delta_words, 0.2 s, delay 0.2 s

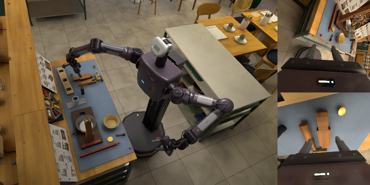R -369 1395 1243, 24 96 11, -41 0 91, 78. L 287 1279 532, -69 69 19, -48 -64 60, 52. Base. Camera 1490, 11 79 61, 99 -13 0

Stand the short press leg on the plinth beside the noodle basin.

R right 8 down 56 away 5 tipaway 0 L left 1 B500500500
